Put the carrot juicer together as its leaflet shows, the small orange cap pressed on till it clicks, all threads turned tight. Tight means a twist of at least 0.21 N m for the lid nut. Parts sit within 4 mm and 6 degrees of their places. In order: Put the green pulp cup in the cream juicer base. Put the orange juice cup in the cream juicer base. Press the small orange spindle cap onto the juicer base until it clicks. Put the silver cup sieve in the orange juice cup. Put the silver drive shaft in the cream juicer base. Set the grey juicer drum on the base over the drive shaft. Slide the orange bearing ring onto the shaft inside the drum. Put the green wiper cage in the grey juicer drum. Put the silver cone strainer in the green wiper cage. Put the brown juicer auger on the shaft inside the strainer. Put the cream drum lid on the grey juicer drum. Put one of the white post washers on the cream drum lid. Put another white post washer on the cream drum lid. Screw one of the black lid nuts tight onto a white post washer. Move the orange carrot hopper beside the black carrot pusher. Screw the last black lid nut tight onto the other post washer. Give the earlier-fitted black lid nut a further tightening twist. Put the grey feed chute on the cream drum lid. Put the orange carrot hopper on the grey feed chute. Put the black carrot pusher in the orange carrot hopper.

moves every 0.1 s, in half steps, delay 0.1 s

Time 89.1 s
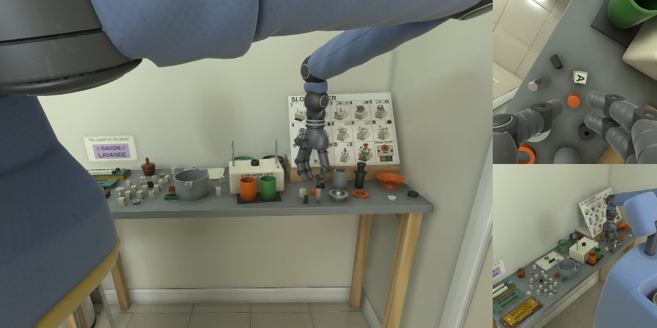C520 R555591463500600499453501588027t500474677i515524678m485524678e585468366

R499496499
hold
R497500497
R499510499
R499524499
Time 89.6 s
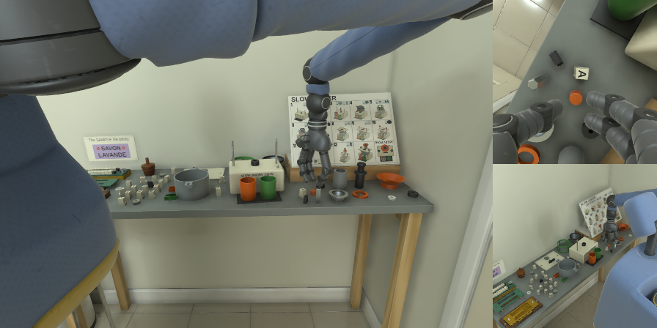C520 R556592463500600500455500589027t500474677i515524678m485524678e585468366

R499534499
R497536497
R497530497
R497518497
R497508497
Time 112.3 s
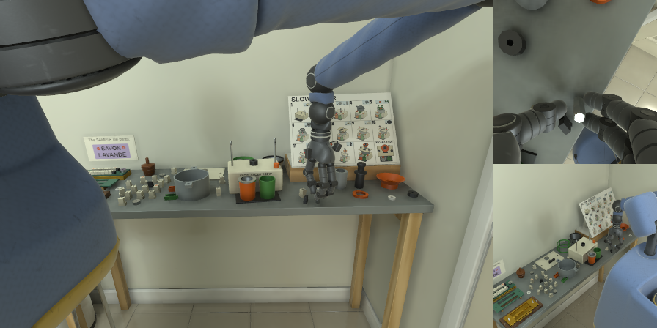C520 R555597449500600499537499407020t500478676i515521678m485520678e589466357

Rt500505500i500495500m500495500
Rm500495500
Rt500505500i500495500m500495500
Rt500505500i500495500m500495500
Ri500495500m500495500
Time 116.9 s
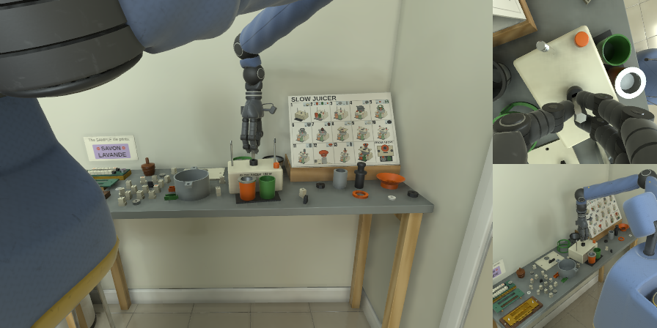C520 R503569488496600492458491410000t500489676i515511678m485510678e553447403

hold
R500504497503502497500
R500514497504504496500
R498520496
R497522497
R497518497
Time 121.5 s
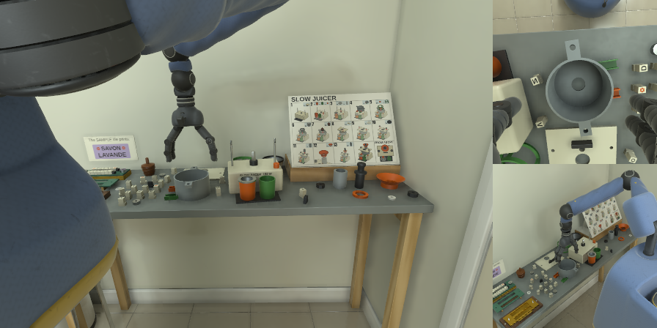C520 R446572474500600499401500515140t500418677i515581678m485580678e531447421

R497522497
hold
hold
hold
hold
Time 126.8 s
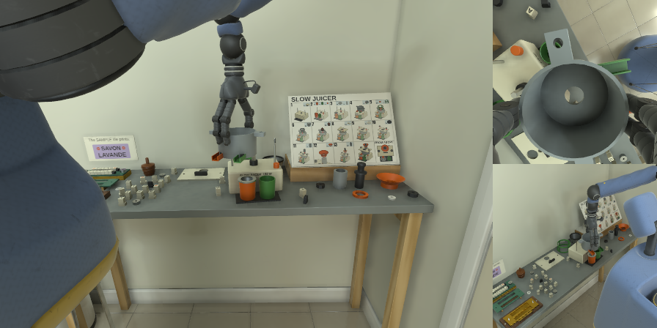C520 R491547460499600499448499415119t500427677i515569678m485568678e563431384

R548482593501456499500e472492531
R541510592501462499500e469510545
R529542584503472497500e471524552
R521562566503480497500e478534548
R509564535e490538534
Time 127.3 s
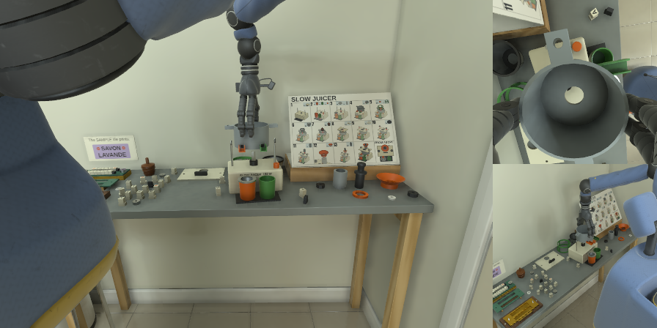C520 R502549483499600499479499402119t500427677i515568678m485568678e555429392

R502550510503496500500e499532518
R497526497e505520507
Re502512504
hold
hold
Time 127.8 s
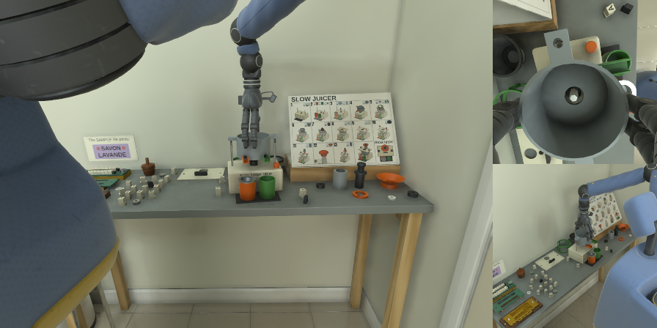C520 R503558486499600500483500402119t500427677i515569678m485568678e554434397

hold
hold
R497506497
R497516497501502499500
R499522499
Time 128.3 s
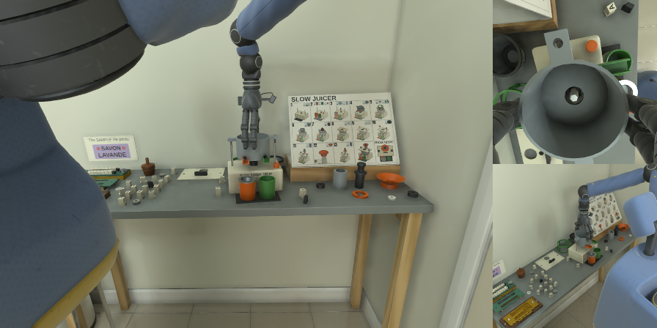C520 R503560486499600500482500402119t500427677i515569678m485568678e554435397

R497522500
R496522499
R497522497
R497518497
R497512497
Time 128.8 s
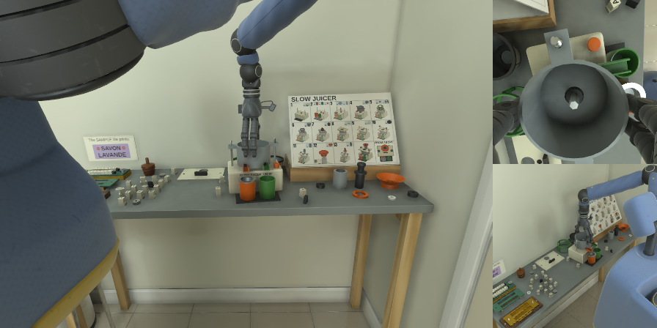C520 R503567486500600500482500402119t500427677i515569678m485568678e555439399

hold
R499498499
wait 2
Rt500518502i500486501m500486501
Rt500506501i500495501m500495501
Rt500499500i500501500m500501500
Rt500498500i500502500m500502500
Rt500497500i500503500m500503500
R496498499t500497500i500504500m500504500
Rt500495500i500506500m500507500
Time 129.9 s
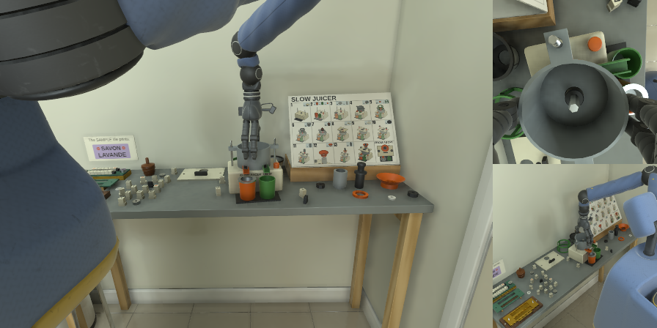C520 R503568486500600500482500402124t500424677i515571678m485571678e555440399

Rt500498500i500505500
hold
hold
R499494499
R499476499
R503456497500498500500t500506500i500497500m500496500
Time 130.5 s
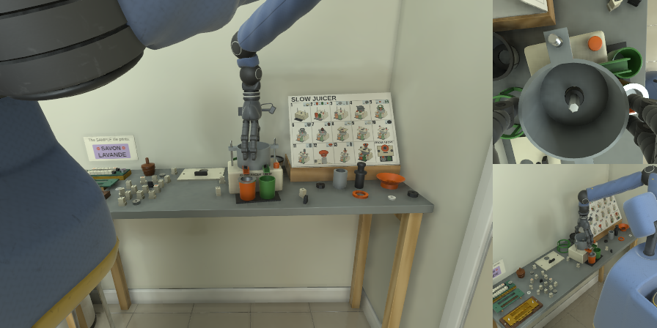C520 R503568486500600500482500402134t500421677i515577678m485577678e555440399

R524442489500490500500t500514500i500489500m500489500
R550442481500480500500m500489500e520468461
R581456471500470500500i500489500m500489500e530474449
R599476466499464499500t500504500i500489500m500489500e537486445
R606496464499462499500t500503500i500489500m500489500e544506446
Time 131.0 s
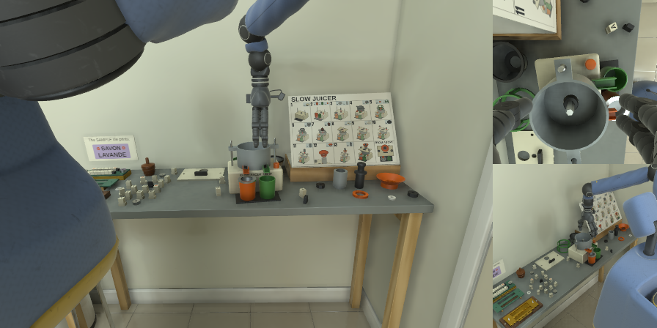C520 R513556483500600501495501400110t500434677i515566678m485566678e559433390

R606506467500460500500t500505500i500489500m500488500e553534448
R603522467500462500500t500508500i500489500m500488500e552544452
R602536466499464499500t500509500i500488500m500488500e542536457
R599540466500462497500t500509500i500488500m500488500e539542460
R598540467501462499500t500508500i500488500m500488500e542550457
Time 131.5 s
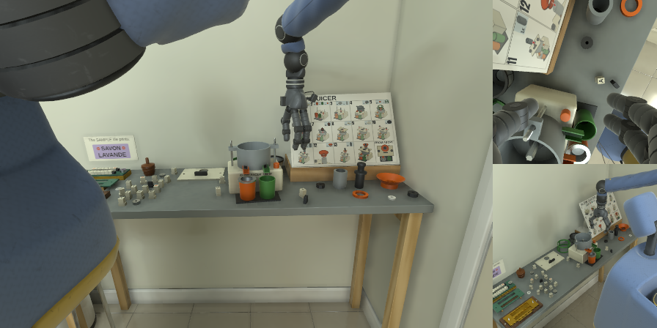C520 R541560475499600500529500404084t500442677i515549678m485548678e572438376

R599540466500464500500t500509500i500488500m500488500e537546460
R599540466499464499500t500512500i500488500m500488500e534548463
R599542466500462497500t500512500i500488500m500489500e534554463
R601542467501462499500t500512500i500494500m500494500
R598540467501464499500t500512500i500495500m500496500e525544466
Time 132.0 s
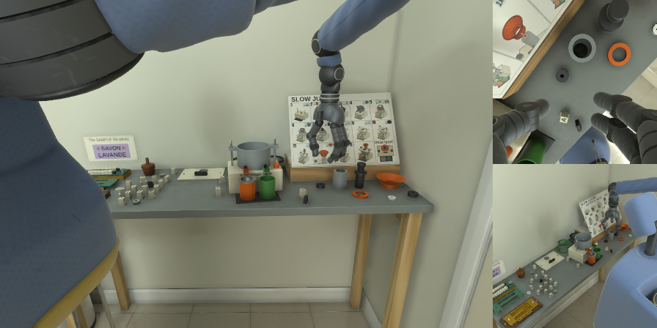C520 R568572466499600499560500420051t500457677i515531678m485531678e582450364

R598542467501464499500t500504500i500498500e523550472
R591554469500466497500t500504499i500494499m500494499e519552479
R577560475500470497500t500503500i500499500m500499500e515558489
R549560482501480499500t500505499i500497499m500497499e510552498
R522548491t500511498i500493498m500493498e504538504
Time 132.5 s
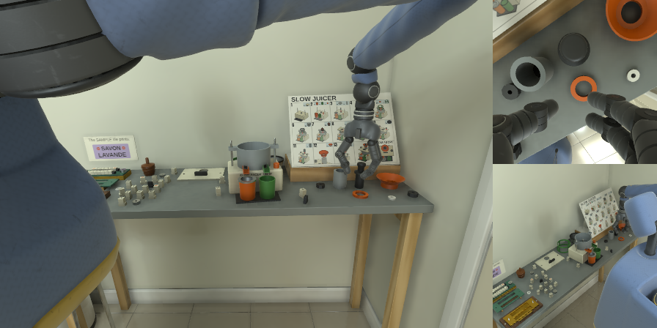C520 R593586459499600499582500442035t500468676i515525678m485525678e588462357

R504524496501498499500t500501500i500501500m500501500
R497504497t500500501m500503501
Ri500505501
hold
R499500499
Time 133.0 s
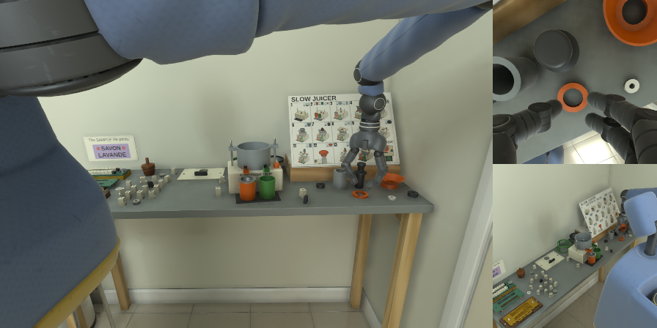C520 R596593458499600500584500446031t500472676i515525678m485525678e589466357

R499516499
R497530497
R497532497
R497526497e500530508
R496512499
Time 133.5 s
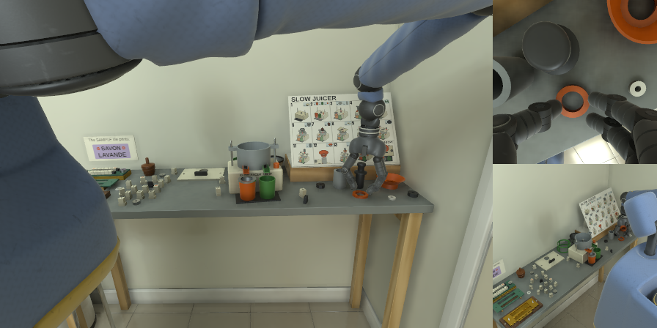C520 R596599458499600499584500445032t500472677i515526678m485526678e589469358

hold
hold
Rt500504500i500496500m500496500
R499496499t500505500i500495500m500495500
Rt500505500m500495500
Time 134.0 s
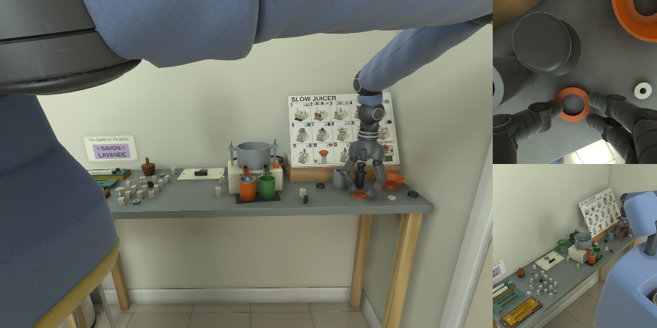C520 R596601458500600500584500445030t500473677i515526678m485525678e589471358

Rt500505500i500495500m500495500
Rt500503499i500498499m500497499
Rt500508497i500494498m500493498
Rt500514494i500490496m500489496
Rt500515494i500489496m500488495
hold
R499488499
R499478499m500488496
R496466499
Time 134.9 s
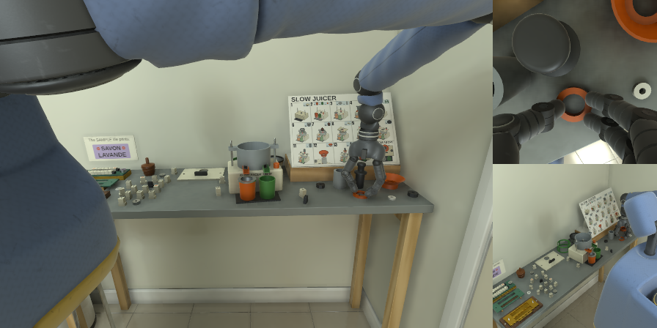C520 R596600458500600500584500445024t500476677i515523678m485522678e589471357

R496462499
R497464500
R499470499
R499482499
hold
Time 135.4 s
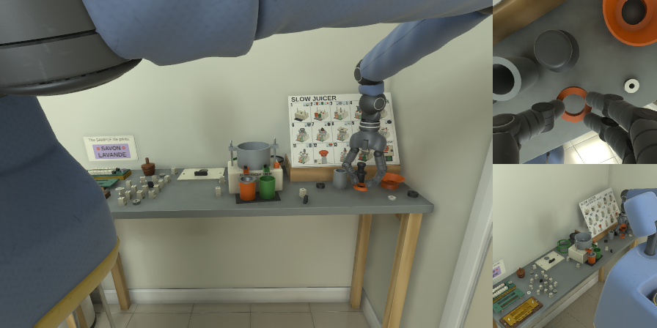C520 R596592458500600500584500445024t500476677i515523678m485522678e589468356

hold
hold
R482482502499496499500
R466466507499494499500
R444446517500490497500
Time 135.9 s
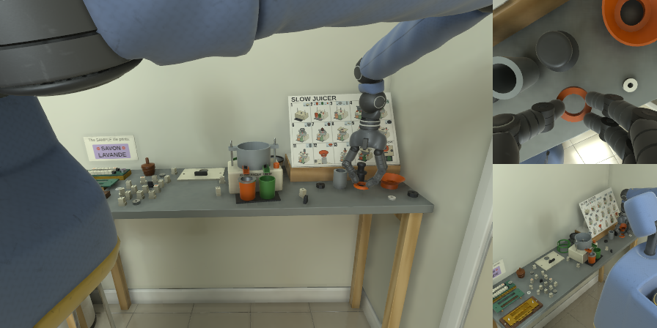C520 R595591458500600499584500446024t500476677i515523678m485523678e589467356

R429434519500488497500
R415430525499484499500e483464528
R411436526499484499500e479462535
R405440530499482499500
R404444528499482499500
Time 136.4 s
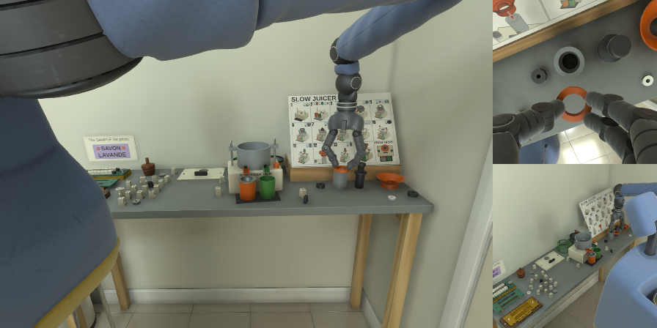C520 R577576464502600500590498457024t500476677i515523678m485522678e586459361

R401444528499482499500
R402444530500482500500e468466549
R402444527500482500500e460444550
R402444527499482499500e455442551
R404444528499482499500e457454550
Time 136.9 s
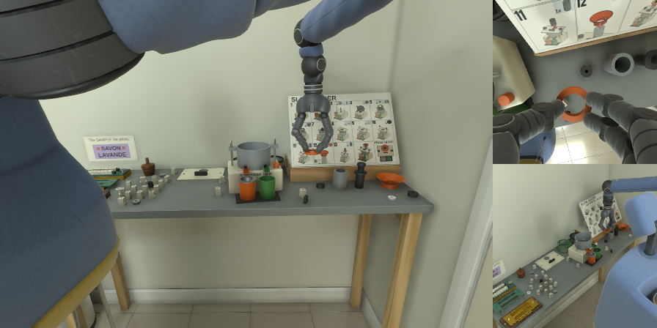C520 R552562471504600500596496472024t500476677i515523678m485522678e578448371

R402446530499482499500e457466550
R401452528500482500500e454466550
R399458530500482500500e443448551
R397480530500482500500e439456558
R397506530500482497500e445484563
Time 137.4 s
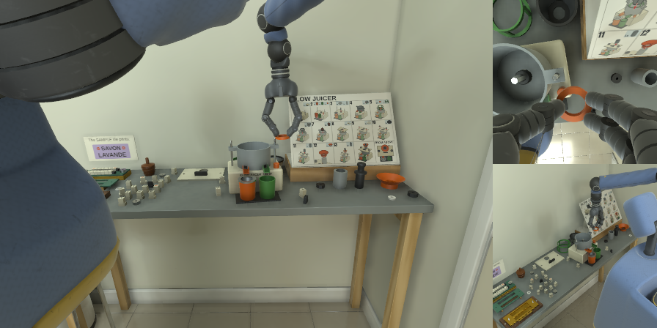C520 R527550479505600500599495488024t500476677i515523678m485522678e565435384

R406540525500482497500e457516564
R423558522500484500500e466530558
R444558514501490501500e476532543
R462540509501494501500
R479520502
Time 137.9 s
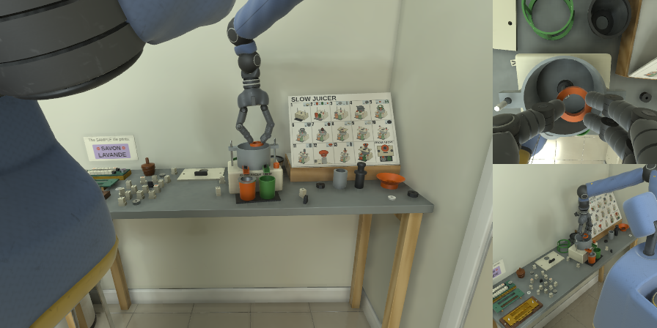C520 R505560486507600500600493502024t500476677i515523678m485523678e553435399

hold
hold
hold
R499506499
R499516499501500501500
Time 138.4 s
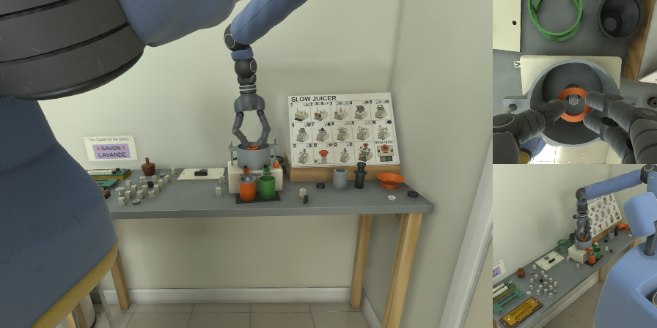C520 R503562486506600501600494503024t500476677i515523678m485523678e552437400

R498522496
R498522496
R497522497
R496520499
R496516499
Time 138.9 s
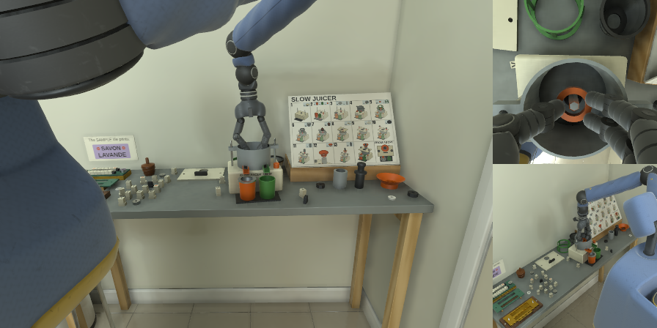C520 R503568486506600501600494503024t500476677i515523678m485523678e553441401

R499512499
R499506499
hold
hold
hold
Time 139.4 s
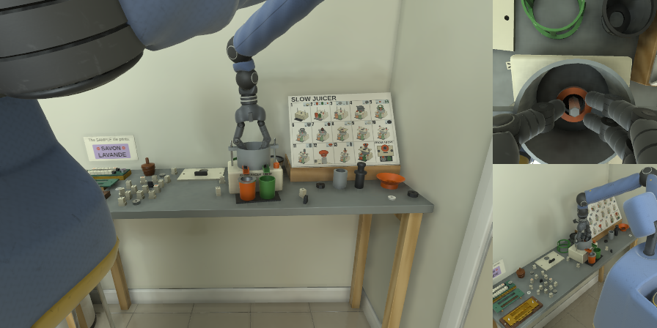C520 R503572486506600501600494503024t500476677i515523678m485523678e553443402

hold
R497496497
hold
R497496497
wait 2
Rt500514495i500490496m500489496
Rt500508497i500495498m500494498
Rt500501499i500500499m500500499
Rt500498500i500502500m500502500
hold
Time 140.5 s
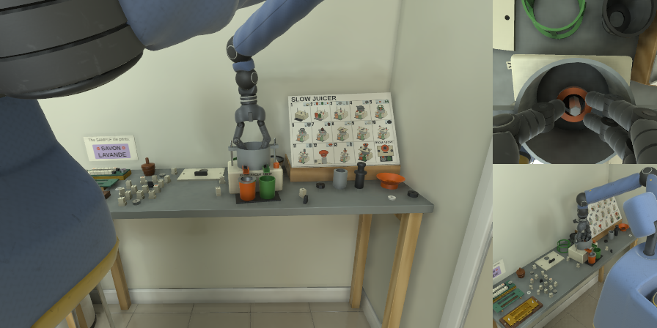C520 R503572486506600501600494503025t500476677i515523678m485523678e553442402

Rm500502500
R496486499m500501500
R496466499500502500500t500499500
R496446499500514500500t500491500i500508500m500508500
R493434502499532501500t500484500i500517500m500516500
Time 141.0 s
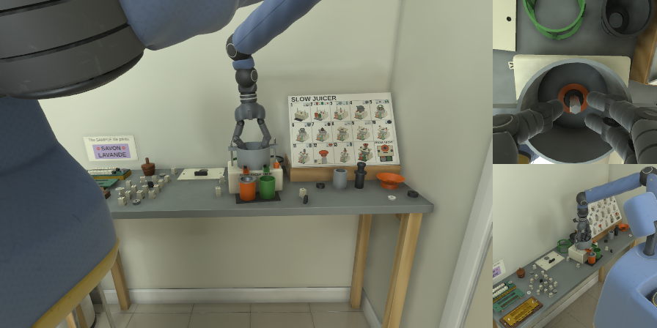C520 R502569486505600501600494503028t500474677i515524678m485525678e553441401

R492436506499550501500t500477500i500524500m500523500e490482502
R489454509500560500500t500479500i500522500m500522500
R491474510500564500500
R489486515499564501500e489514517
R489492517499564501500e478492518
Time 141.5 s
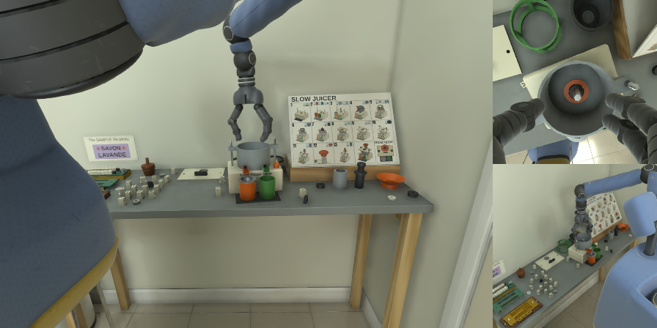C520 R501556488505600499592495460080t500448677i515551678m485550678e552438401

R487494520500564500500e474490520
R487496523501564499500e481506521
R488498527501564501500e488522522
R489498530501564501500e487522523
R489498533503564500500e474504525
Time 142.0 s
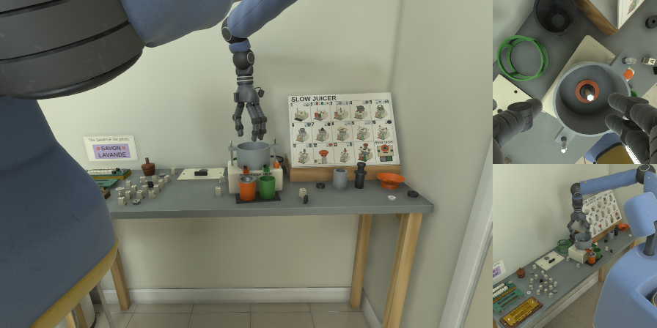C520 R498556494502600497554496416084t500446677i515553678m485553678e547438405

R487498535501564499500e471502525
R487496535503564500500e478516526
R486498536503564500500e484528526
R489500539503564500500e480524528
R488500543503564500500e464504530
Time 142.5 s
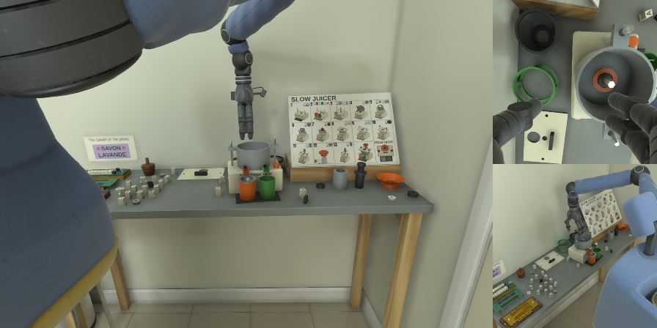C520 R496556503500600497499497400085t500446677i515553678m485553678e542440411

R485502549503564500500e460510534
R485506552501564499500e461524537
R485516554501564499500
R487528556501564499500
R485540557503562497500
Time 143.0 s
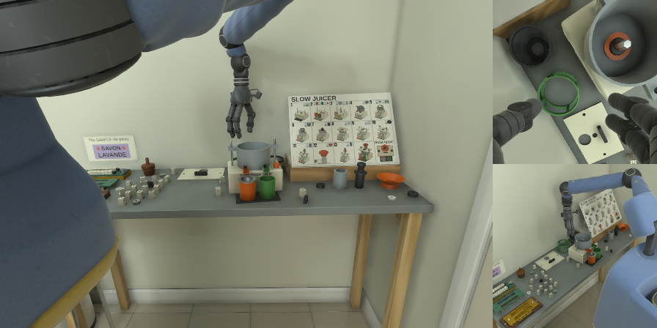C520 R492558517499600498443498418085t500446677i515553678m485553678e532444420

R488560549504550498500
R490582529503530500500
R496586510501512499500
R497568500
R497540497
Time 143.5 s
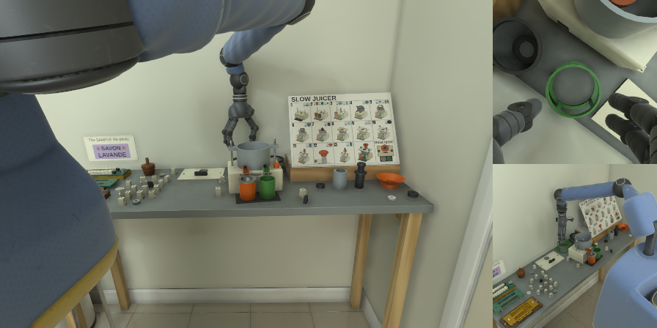C520 R490576527499600498417499444085t500446677i515553678m485553678e525460428

hold
R497500497
hold
hold
hold
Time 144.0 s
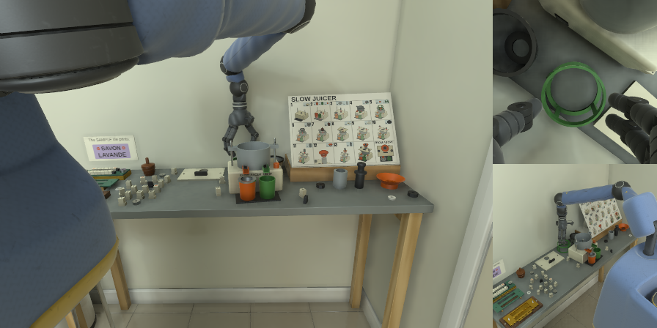C520 R490581527500600499418499443085t500446677i515553678m485553678e525463429

R500514497501502501500e496510504
R500532497e499522504
R498536496
R497526497
R499512499
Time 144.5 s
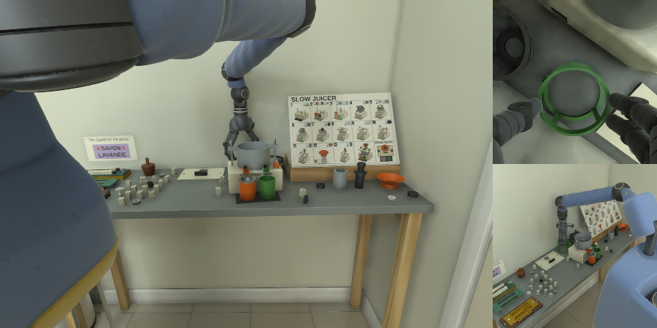C520 R490588527499600499417499444085t500446677i515553678m485553678e526465429

hold
R497498497
Rt500505500i500495500m500495500
hold
Ri500495500
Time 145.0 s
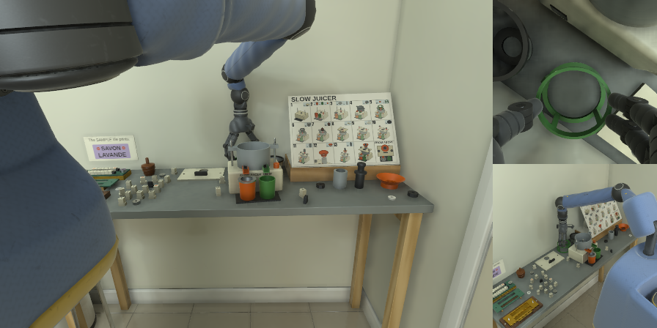C520 R490589527499600500417499444082t500447677i515551678m485552678e526467429

Rt500505500i500499500m500495500
Rt500505500m500495500
Rt500500499i500501500m500499500
Rt500505500i500495500m500496500
Rt500511498i500491499m500491499
Rt500516498i500487499m500487499
hold
R497494497
R497486497
R499472499
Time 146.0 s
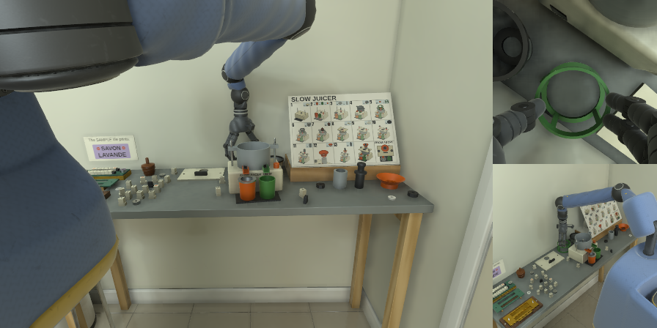C520 R490588527499600500417499444077t500450677i515549678m485549678e526467429

R499462499
R497460497
R496468499
R496478499
hold
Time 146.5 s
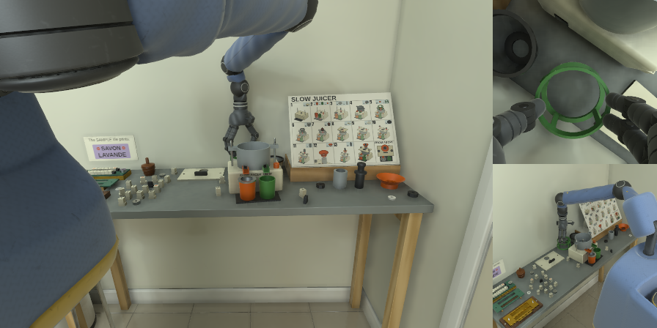C520 R490581527499600500417499444077t500450677i515549678m485549678e527462428

R499494499
hold
hold
R497478497
R497456497
R499426499
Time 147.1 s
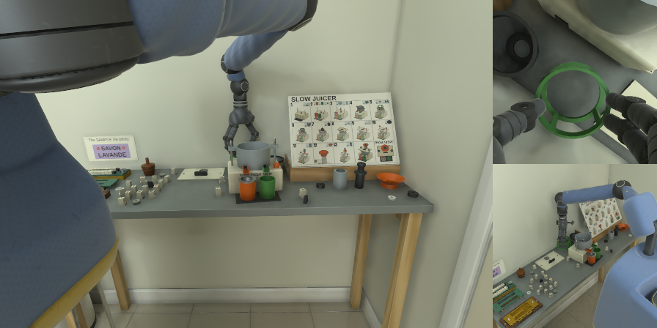C520 R491579527499600499417499444077t500450677i515549678m485549678e527461428

R497410497e490452493
R497396497e478424491
R498394493e478422488
R504398471500498500500e506438476
R515414446499496501500e528436458
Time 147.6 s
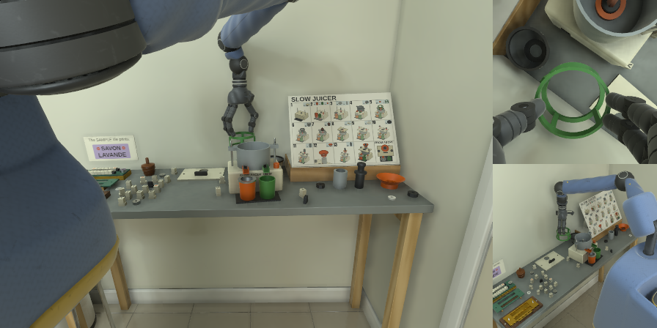C520 R491556527499600500417499444077t500450677i515549678m485549678e525445424

R524436421497494503500e543434444
R527454405497494503500e555448437
R528472398497494503500
R527486400497492503500
R525500401494492503500
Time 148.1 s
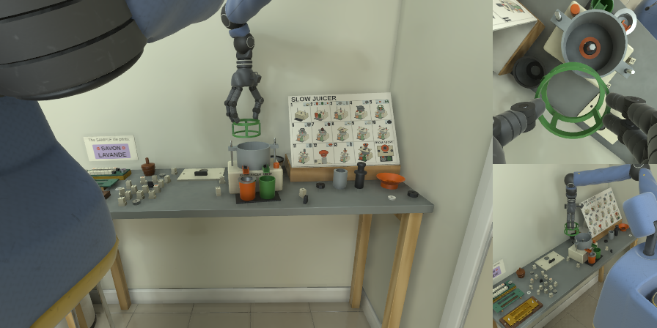C520 R497541507498600500420498440077t500450677i515549678m485549678e540430408

R524512408494494503500
R517522431496496502500
R509524457e527514479
R501516482499498501500e510508495
Re503504500
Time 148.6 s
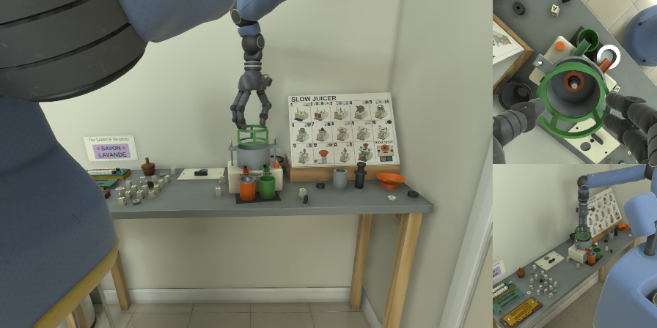C520 R503545487496600497423495436077t500450677i515549678m485549678e554431395

hold
hold
hold
hold
R497508497499502499500
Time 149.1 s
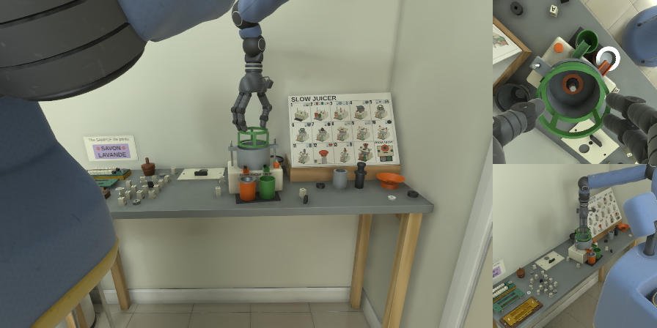C520 R503546487495600497423495436077t500450677i515549678m485549678e554430394

R497522497
R497530497
R497530497
R497528497
R496528499
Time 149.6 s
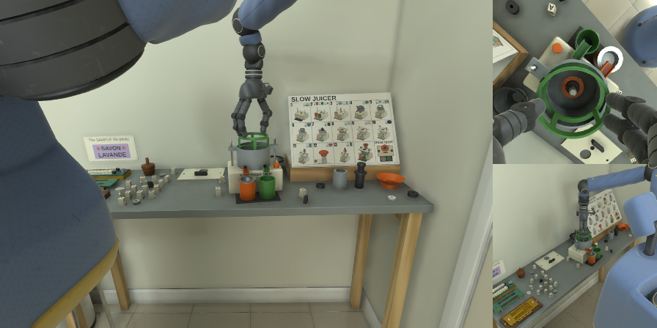C520 R503552486496600496423494437077t500450677i515549678m485549678e555434396

R496530499
R497528500
R499522499
R497518497
hold
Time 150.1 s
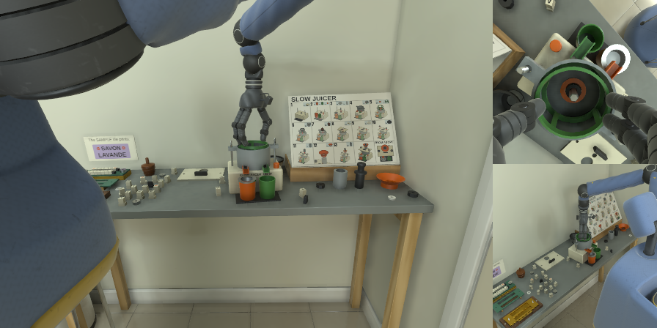C520 R503560487496600496423494437077t500450677i515549678m485549678e555438398

R497500497
hold
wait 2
Rt500512499i500491499m500491499
Rt500504500i500497500m500497500
Rt500498500i500501500m500502500
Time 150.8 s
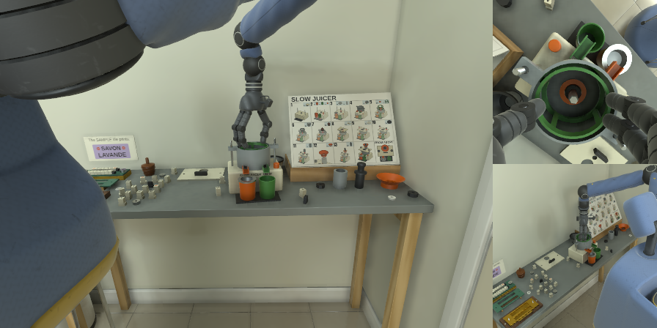C520 R503561486496600496423494437077t500450677i515549678m485549678e556439398

Rt500497500i500502500
hold
R499494499
R499476499
R499458504t500503500i500497500m500498500
